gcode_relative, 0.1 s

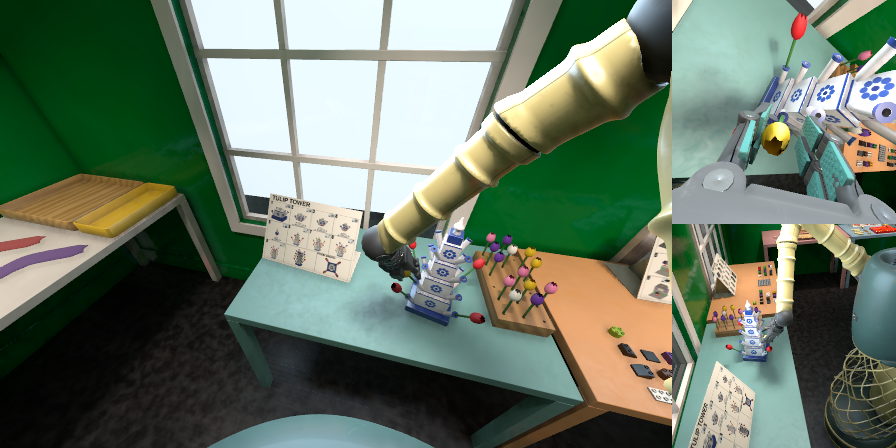R 660 -59 234, 45 -41 -80, -1 -89 45, 44. Base. Camera 134 23 793, 76 21 -61, 27 -96 0

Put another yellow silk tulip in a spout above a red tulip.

G91 G1 X-3.7 Y5.3 Z9.6
